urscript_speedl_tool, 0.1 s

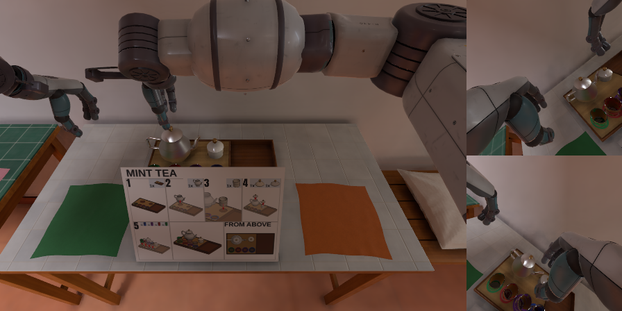R -183 393 494, 0 100 -1, -13 1 99, 51, tips 21 22 153, 30 93 155, 6 94 155. L -419 420 493, 0 100 -2, -12 -2 -99, 51, tips 22 -23 153, 29 -94 154, 6 -94 154. Base. Head 0 49. Camera 723, 0 75 66, 100 0 0

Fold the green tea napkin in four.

speedl(in_tool([0.000, 0.000, 0.000, 0.00, 0.00, 0.00]), a=5) # right
rq_move(146) # right
set_thumb([0.000, 0.000, 0.000]) # right
set_index([0.000, 0.000, 0.000]) # right
set_middle([0.000, 0.000, 0.000]) # right
speedl(in_tool([0.000, 0.000, 0.000, 0.00, 0.00, 0.00]), a=5) # left
rq_move(147) # left
set_thumb([0.000, 0.000, 0.000]) # left
set_index([0.000, 0.000, 0.000]) # left
set_middle([0.000, 0.000, 0.000]) # left
set_base([-0.081, 0.127, 0.00])
set_head([0.00, 0.00])
